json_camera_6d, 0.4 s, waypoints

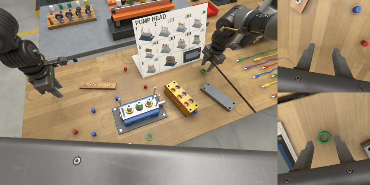R 389 -149 749, 7 47 88, 35 81 -47, 44. L -342 -8 556, 0 50 87, 35 81 -46, 39. Base. Head 3 60. Camera 620, 0 -50 -87
{"right": {"position": [0.389, -0.149, 0.749], "rotation": [0.936, -0.338, 0.103, 0.345, 0.815, -0.465], "gripper": 0.044}, "left": {"position": [-0.342, -0.008, 0.556], "rotation": [0.938, -0.301, 0.174, 0.347, 0.815, -0.464], "gripper": 0.039}, "base": [0.000, 0.000, 0.000], "head": [0.050, 1.051]}

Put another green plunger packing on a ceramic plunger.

{"right": {"position": [0.389, -0.133, 0.774], "rotation": [0.936, -0.338, 0.100, 0.345, 0.819, -0.458], "gripper": 0.044}, "left": {"position": [-0.341, -0.008, 0.556], "rotation": [0.938, -0.301, 0.174, 0.348, 0.816, -0.462], "gripper": 0.038}, "base": [0.000, 0.000, 0.001], "head": [0.049, 1.051]}
